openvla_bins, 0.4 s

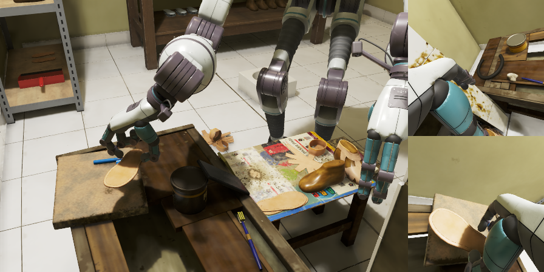R -175 55 931, -2 83 55, -97 -14 18, 27, tips 24 26 134, 25 90 136, 9 56 78. L 318 61 719, 0 83 55, 40 -51 76, 119, tips 21 13 152, 30 -130 154, 6 -130 154. Camera 1072, 0 -83 -55

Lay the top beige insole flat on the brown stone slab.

95 151 142 128 177 158 24 128 128 128 128 128 128 128 128 128 128 128 128 128 128 128 255 128 128 128 128 128 128 128 128 128
